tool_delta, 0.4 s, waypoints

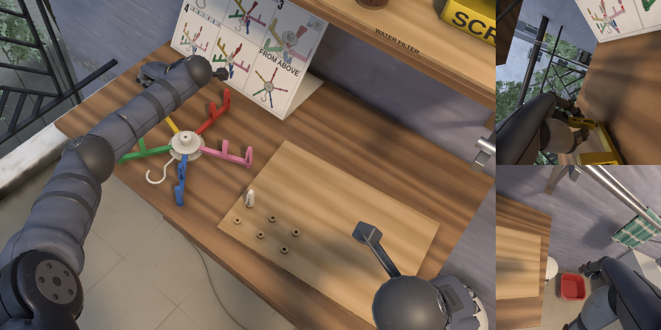R 278 674 199, 0 100 0, 92 0 40, 96, tips 15 -12 123, 21 106 124, 4 106 125, -13 107 122, -28 104 102. L -206 904 813, -44 89 -11, 46 12 -88, 0, tips 21 -44 123, 23 -74 127, 6 -36 73, -10 -40 66, -21 -39 60. Camera 957, 4 83 56, 100 -4 0

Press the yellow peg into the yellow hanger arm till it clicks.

R502501501500500500500 L507503509499499501500t500500500i500504499m499499502r500501501l500500500
